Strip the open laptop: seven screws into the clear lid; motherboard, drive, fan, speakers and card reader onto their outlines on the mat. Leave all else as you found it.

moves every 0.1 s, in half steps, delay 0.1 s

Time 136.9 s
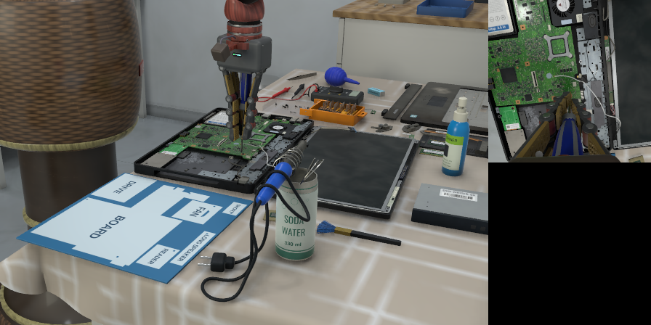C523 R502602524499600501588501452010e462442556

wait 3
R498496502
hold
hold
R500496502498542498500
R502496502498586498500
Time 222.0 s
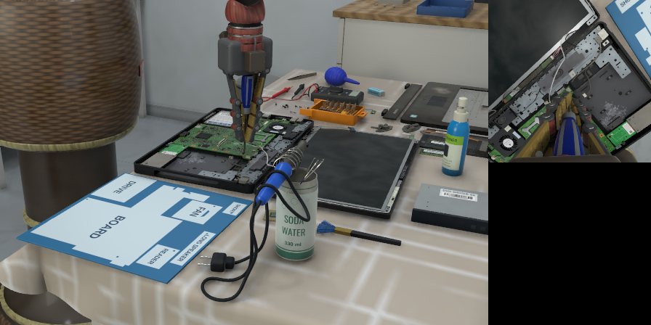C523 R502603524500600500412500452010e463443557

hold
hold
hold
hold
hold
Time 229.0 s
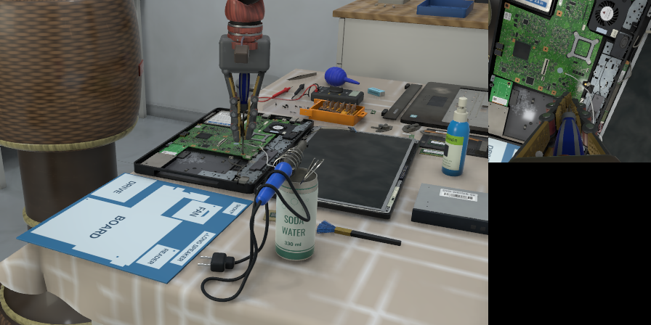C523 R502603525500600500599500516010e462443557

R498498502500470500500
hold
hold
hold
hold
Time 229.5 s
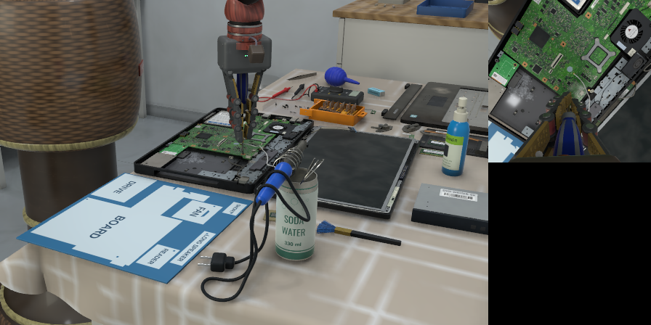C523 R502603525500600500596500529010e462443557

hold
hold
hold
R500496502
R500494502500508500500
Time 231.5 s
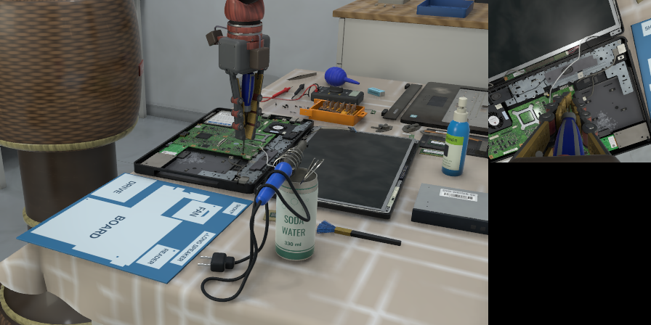C523 R502603524500600500425500433010e462442557

R496496502500620500500
R496496502500620500500
R498496504500620500500
R498496504500620500500
R498496504498620500500
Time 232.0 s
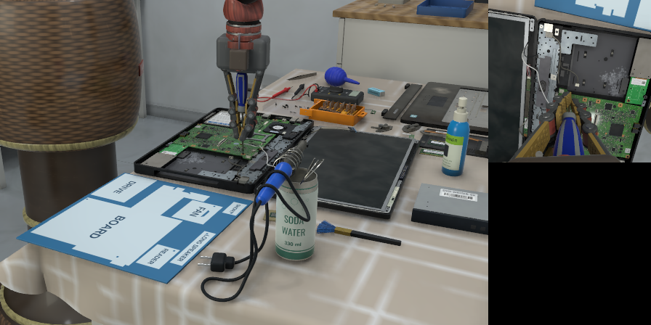C523 R502603525500600500409500541010e462442557

R498496504498620500500
R498496504498620500500
R500496502500620500500
R500498502500612500500
R500498502500574500500
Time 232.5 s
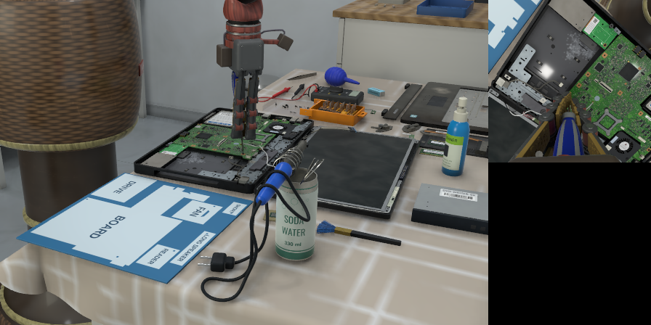C523 R502603525500600500480500598010e462442557

hold
R498498502
R498500502500492500500
R498500502500454500500
R496498502500410500500
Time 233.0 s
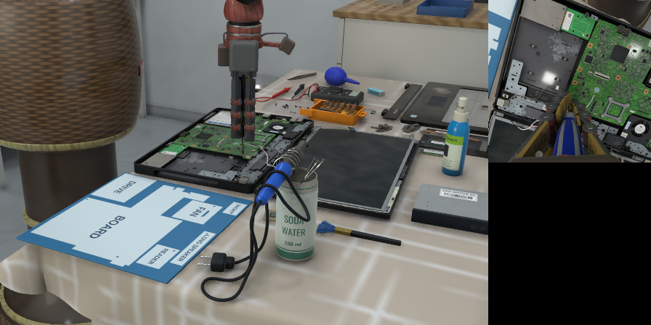C523 R502603525500600500498500600010e462443557

R496498500500386498500
R496498500500380498500
R498498500500380500500
R498498500500380500500
R500498500500380500500
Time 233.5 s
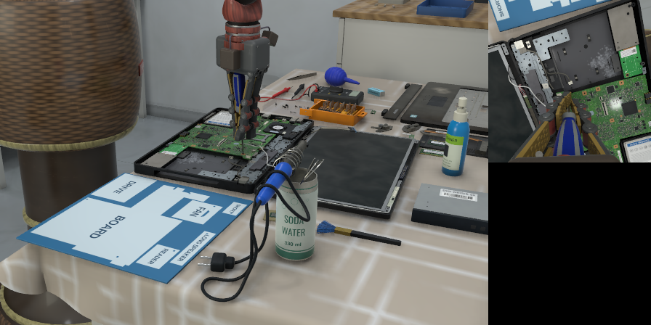C523 R502603525500600500415500553010e462443557

R500498500500380500500
R500496500500380500500
R500496500500388500500
R498496500500428500500
R498496502500470500500
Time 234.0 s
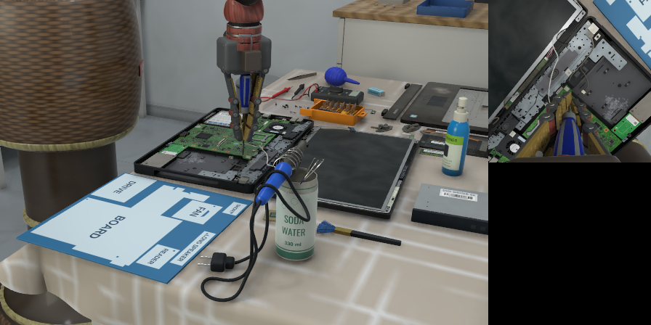C523 R502603524500600500410500457010e462443557

R498496502
hold
hold
R508478500500520500500
R518464501500542500500
R534466500500572500500
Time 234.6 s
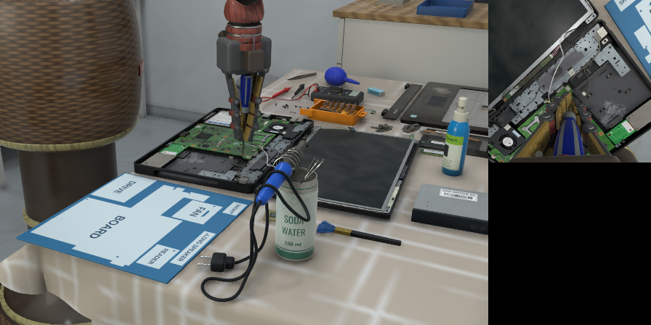C523 R502602524500600500410500456010e462442557

R542486502500592500500
R546496501500602500500
R544498498498596500500
R532504500498572498500
R518510503500546498500
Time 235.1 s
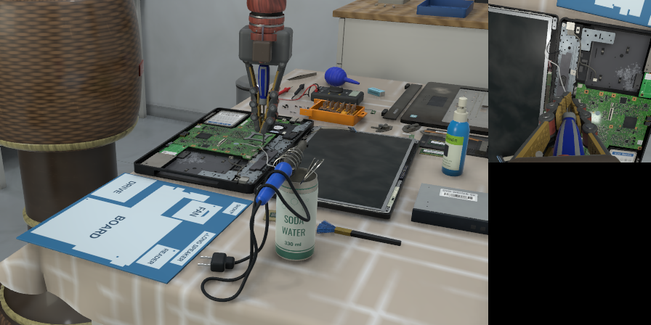C523 R514599524499600500406499535010e466444559

R506508502500522498500
hold
hold
hold
R498498502
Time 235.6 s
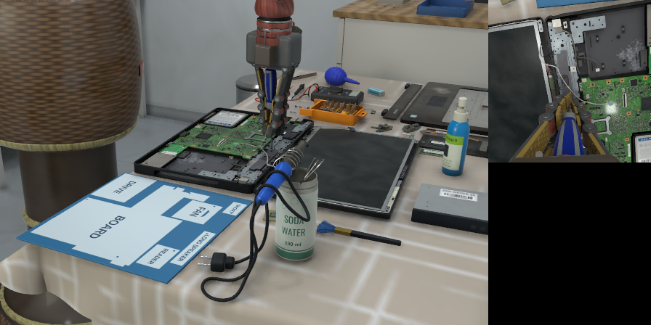C523 R515601524500600500412500548010e467445559

R498500502
R498502502
R498502502
hold
R496500504
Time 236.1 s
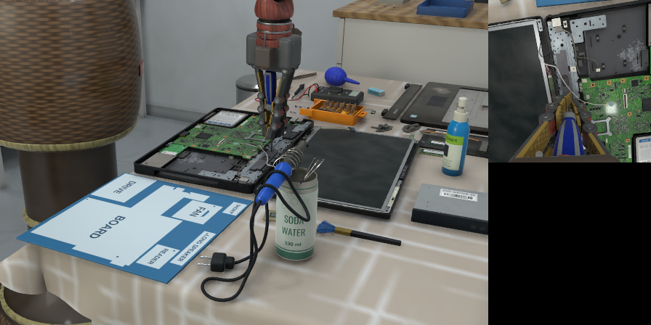C523 R516601524500600500412500548010e468446559

hold
hold
R498500502
R498500502
hold
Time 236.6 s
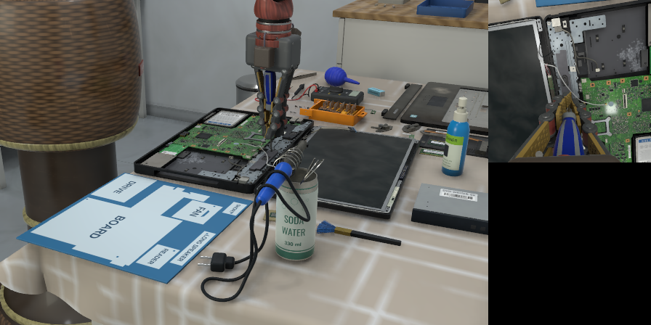C523 R515601524500600500412500548010e468446559

R496504504
R496508504
R496510504500468500500
R496510504500424500500
R496510504500422502500
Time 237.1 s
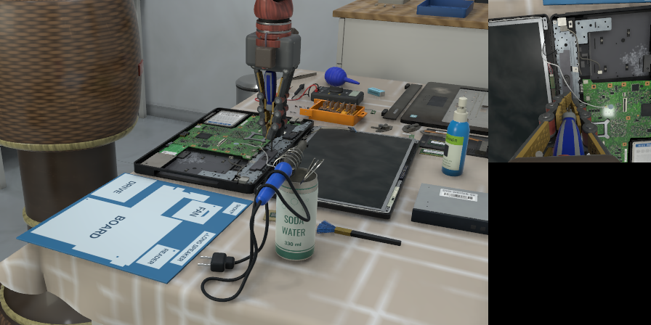C523 R516602524501600499404501527010e468446559

R496510504500458502500
hold
R494510506
hold
hold
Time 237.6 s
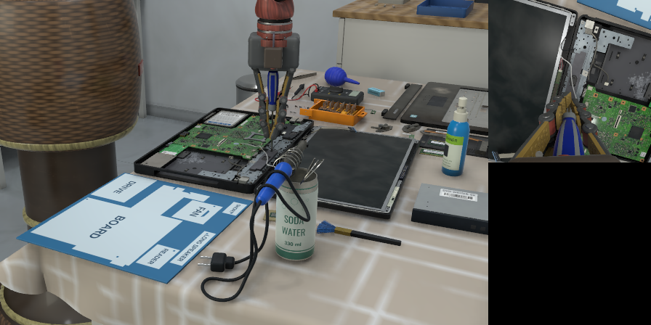C523 R516602524500600499400500509010e468446559

R496502504
R496494502502506500500
R496492502502546500500
R496492504500582500500
R496494504500568500500
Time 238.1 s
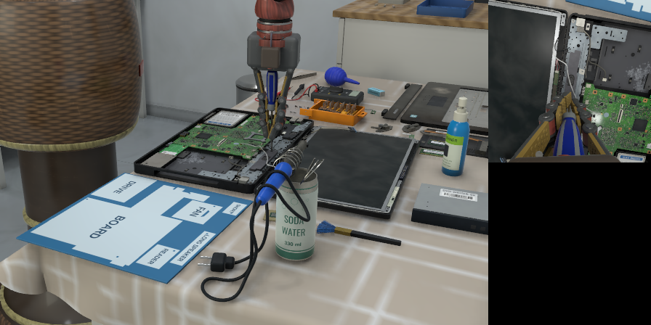C523 R516601524500600500404500529010e467446559

R498498504
R498500502
R498502502
hold
hold
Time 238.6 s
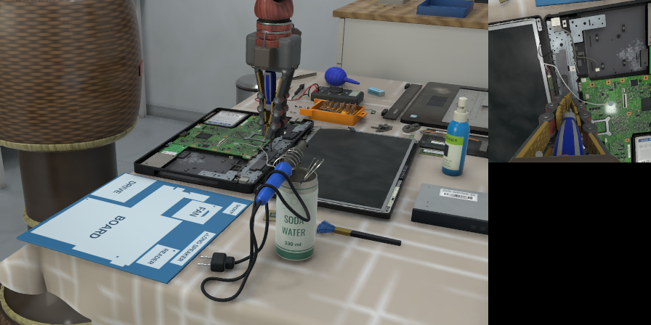C523 R515602524500600500412500548010e468446559

R496504502
R496508502500492500500
R496510502500454500500
R496510502498418500500
R496510502498432500500
R496510502500468502500
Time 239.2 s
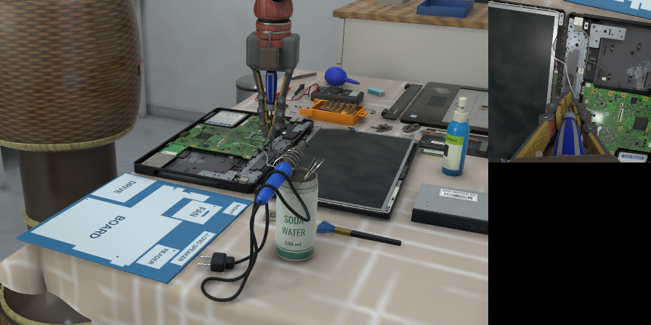C523 R515602524501600500401501515010e468446558

hold
hold
hold
R498502502
R498494502498508500500
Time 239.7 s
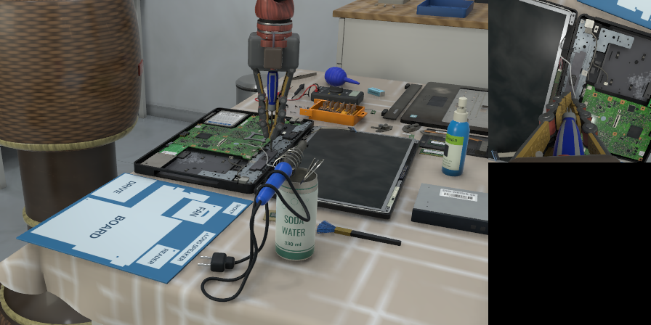C523 R515602524500600500400500508010e468446558

R498492502498546500500
R498492502498582500500
R496496504500568500500
hold
R498500502
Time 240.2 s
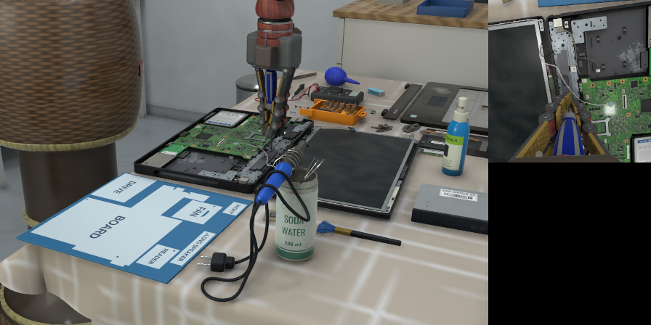C523 R515601524500600500412500548010e468446559

R498500502
R498500502
hold
hold
R498504502
R496508504500492500500
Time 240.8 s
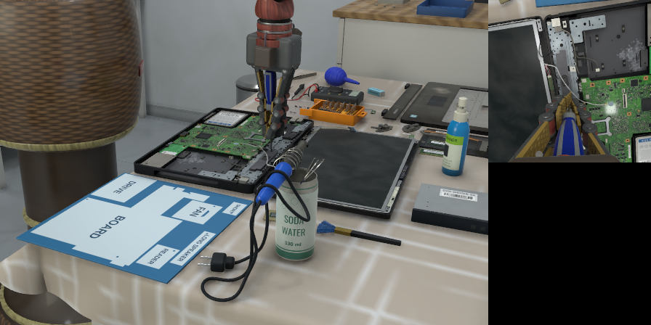C523 R515602524500600500412500548010e468446559

R496510504500454500500
R496510502500418500500
R498510502500432500500
R496510504500468500500
hold
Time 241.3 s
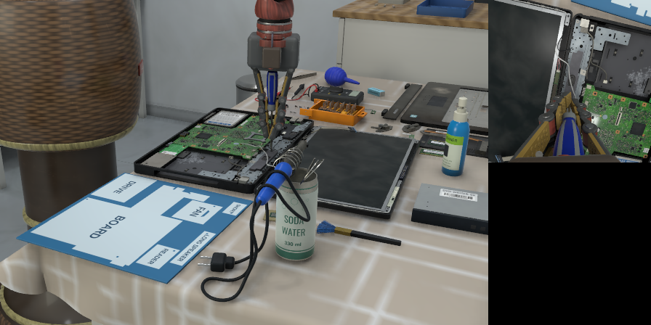C523 R516602524500600500400500510010e468446559

hold
hold
R496504504
R498500502502492500500
R498500502502456500500
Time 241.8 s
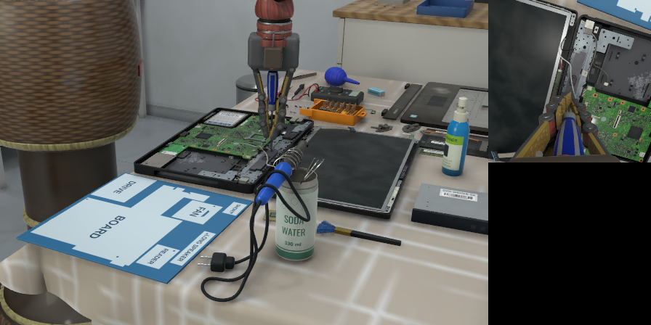C523 R516602524500600499400500508010e468446559

R498498502500416500500
R498498502500392498500
R500498502500386500500
R500498502500386500500
R500498504500386500500
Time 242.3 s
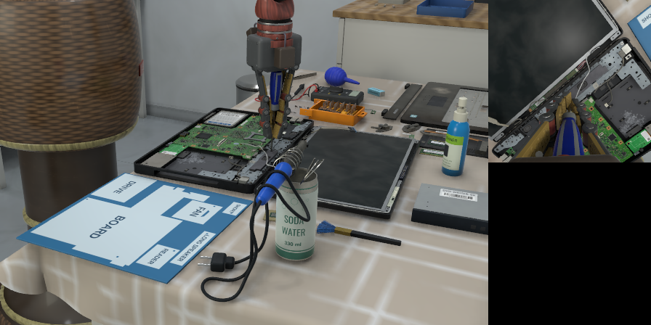C523 R516601523500600500423500436010e468446559

R500498504500386500500
R498498504500386500500
R498498502500386500500
R498498502502386500500
R498498504500386500500
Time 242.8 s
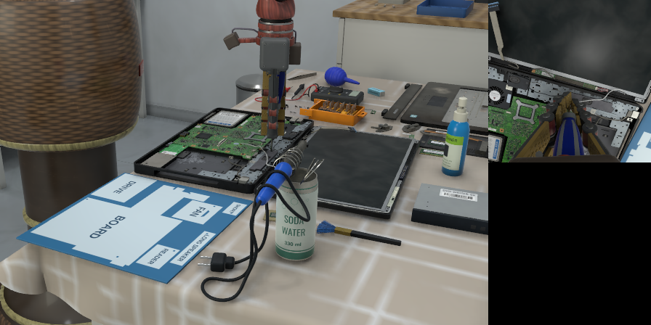C523 R516601524500600500502500400010e468446559

R498498504500386500500
R498498504500386500500
R498498504500388500500
R498498504500388500500
R498498502500386500500
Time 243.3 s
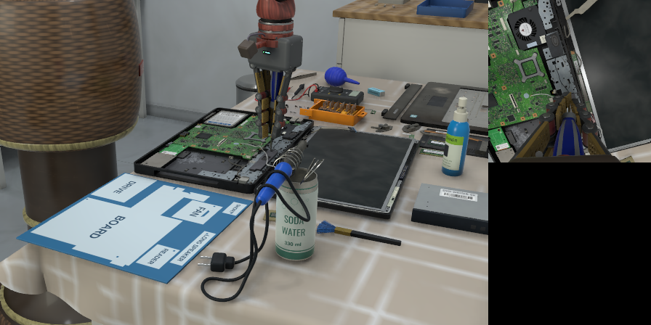C523 R516602524500600500589500455010e468446559

R498498502500386500500
R498498502500394498500
R498498502500430498500
hold
hold
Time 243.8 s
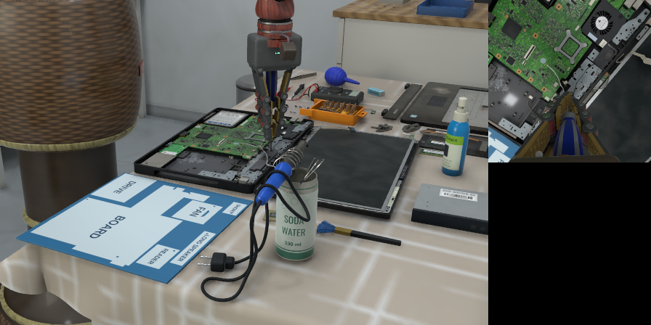C523 R516601524500600500594500534010e468446559

R498498502500500500500
hold
hold
hold
R498496502
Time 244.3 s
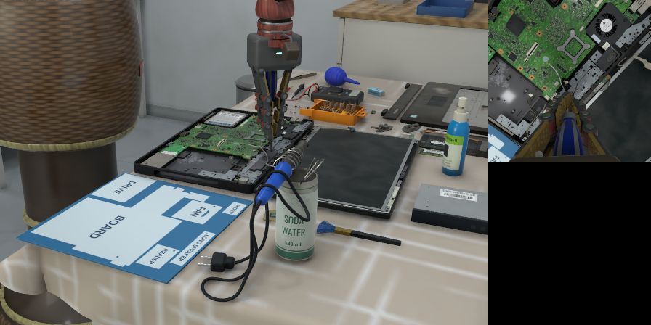C523 R516601524500600500594500535010e468446559

R500494502500508500500
R500492502500544500500
R500492500500584500500
R500494500500606500500
R500496500498610500500
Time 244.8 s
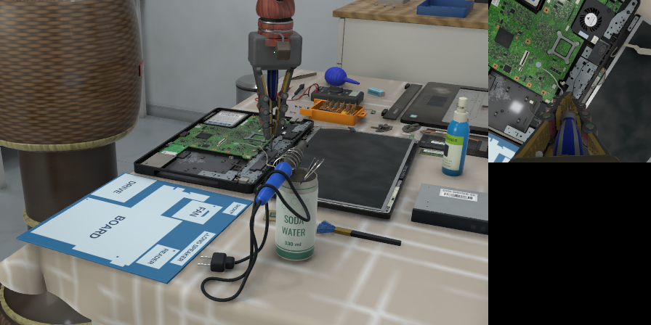C523 R516601524500600500600500497010e468445559

R500496500498610500500
R498496500500610500500
R498496500500610500500
R498496500500610500500
R498496500500610500500
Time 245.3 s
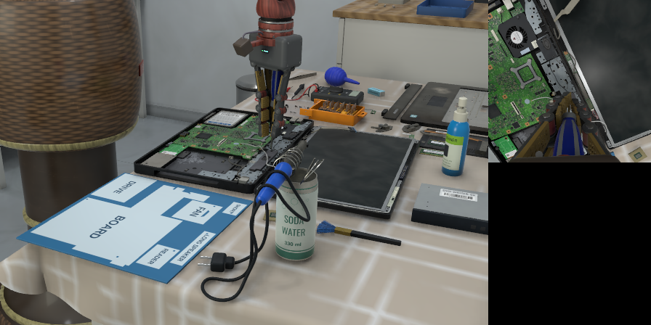C523 R516601524500600500562500422010e468446559

R498496500500610500500
R498496500500612500500
R498496500500612500500
R496496500500610500500
R496496500500610500500
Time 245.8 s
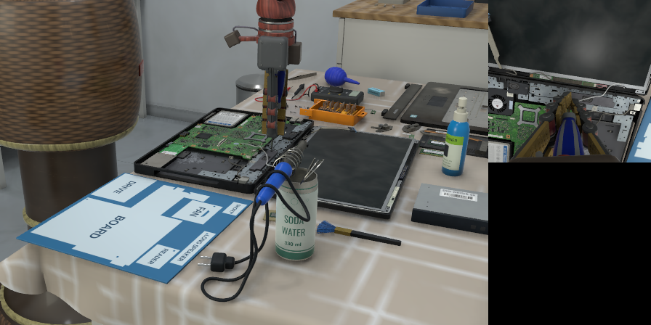C523 R516601524500600500462500408010e468446559

R496496502498610500500
R496496502498610500500
R496496504500610500500
R498496502500612500500
R498496502500612500500
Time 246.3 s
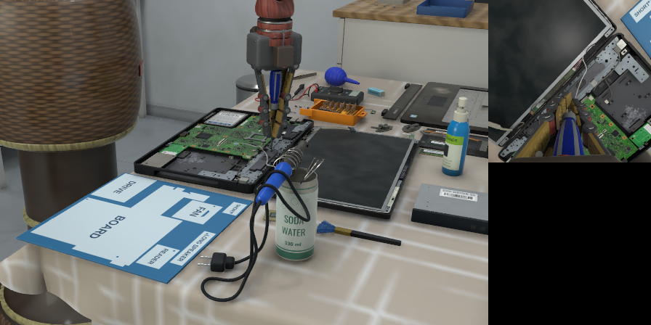C523 R516601524500600500405500469010e467445559

R498498502500610500500
R496496504500610500500
R496496504500610500500
R498496504498610500500
R498496504498610500500
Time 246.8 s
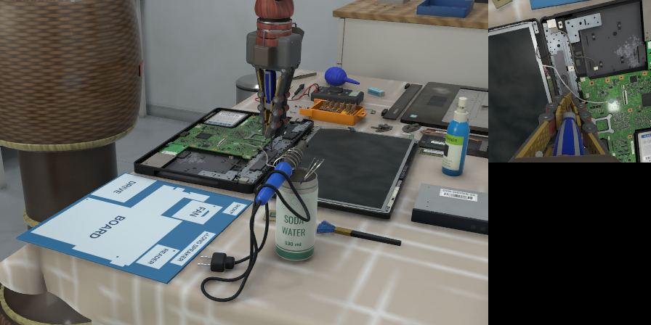C523 R515601524500600500421500561010e467445559

R498496504500610500500
R498498504500604500500
R498500502500568500500
R500500502498528500500
hold
